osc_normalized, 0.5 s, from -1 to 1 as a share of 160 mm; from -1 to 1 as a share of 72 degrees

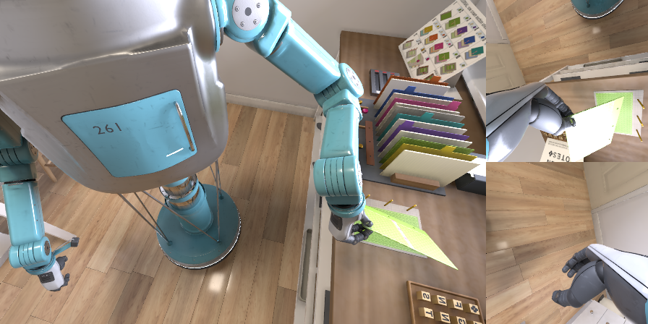R 145 -444 619, -51 -21 -84, 86 -24 -46, 40, tips 15 19 125, 21 74 125, 4 75 126. L 421 411 947, 24 83 -50, -33 55 77, 0, tips 14 -41 124, 19 -52 125, 3 -52 124. Base. Camera 472 88 1464, -51 19 -84, 36 93 0

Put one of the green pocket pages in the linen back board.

[0.000, 0.000, 0.000, 0.000, 0.000, 0.000, 0.16, 0.000, 0.000, 0.000, 0.000, 0.000, 0.000, 0.000, 0.000, 0.000, 0.034, 0.037, -0.479, 0.208, 0.181, 0.054, 1.00, 0.000, 0.000, 0.000, 0.000, 0.000, 0.000, 0.000, 0.000, 0.000, 0.000, 0.000, 0.000]
